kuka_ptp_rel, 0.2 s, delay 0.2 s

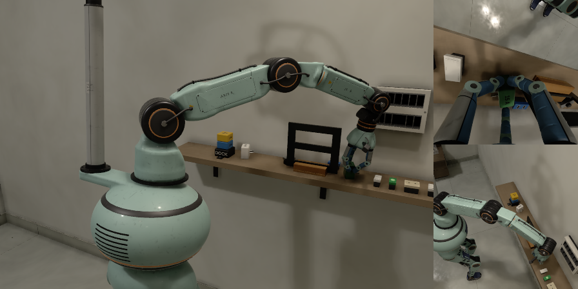R joints 44 62 45 14 75 -129, 484 -433 48, 2 19 -98, 17 97 19, 48, tips 0 -12 147, 10 6 146, -64 37 147. Torso joints 291. Base. Camera -827 -667 533, 82 49 -30, 51 -86 -1

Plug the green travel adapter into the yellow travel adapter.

PTP_REL {A1 -0.16, A2 0.42, A3 -0.09, A4 0.03, A5 -0.36, A6 0.07}
GRIP(48.7)
